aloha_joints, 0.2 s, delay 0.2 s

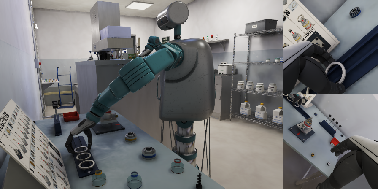R joints 67 69 -24 137 100 -89 21, 332 -228 348, 0 0 -100, 70 71 0, 96, tips 15 -12 123, 21 106 124, 4 106 125. L joints 37 79 -66 112 25 -65 100, 403 469 22, 0 0 -100, -71 -71 0, 54, tips 15 -12 125, 24 -80 126, 6 -81 125. Torso joints 364. Base. Camera -109 1109 393, 32 -93 -18, -95 -32 -3
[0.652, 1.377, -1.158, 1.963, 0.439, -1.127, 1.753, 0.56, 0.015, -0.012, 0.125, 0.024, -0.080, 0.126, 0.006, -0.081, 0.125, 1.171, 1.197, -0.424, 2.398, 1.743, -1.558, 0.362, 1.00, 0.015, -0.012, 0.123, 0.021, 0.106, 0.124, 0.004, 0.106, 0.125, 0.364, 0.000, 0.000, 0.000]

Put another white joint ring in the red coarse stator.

[0.693, 1.418, -1.120, 2.057, 0.501, -1.185, 1.696, 0.38, 0.015, -0.024, 0.124, 0.024, -0.074, 0.125, 0.006, -0.074, 0.124, 1.170, 1.198, -0.424, 2.398, 1.743, -1.557, 0.361, 1.00, 0.015, -0.012, 0.123, 0.021, 0.106, 0.124, 0.004, 0.106, 0.125, 0.364, 0.000, 0.000, 0.000]
